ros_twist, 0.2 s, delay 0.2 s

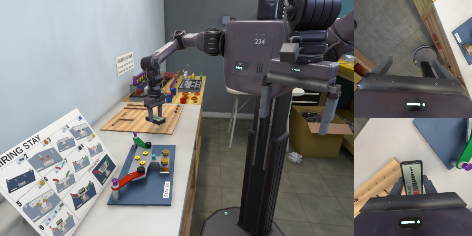R 267 -441 972, 0 0 -100, 99 11 0, 51. L 460 302 1248, 0 0 -100, 0 -100 0, 110. Base. Camera 934 472 1441, -62 -69 -39, -74 67 -2

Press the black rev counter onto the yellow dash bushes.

right_twist: {linear: {x: 0.177, y: 0.152, z: 0.024}, angular: {x: -0.01, y: 0.02, z: -0.68}}
right_gripper: {position: 0.041}
left_twist: {linear: {x: 0.000, y: 0.000, z: 0.000}, angular: {x: 0.00, y: 0.00, z: 0.00}}
left_gripper: {position: 0.110}
cmd_vel: {linear: {x: 0.000, y: 0.000}, angular: {z: 0.00}}
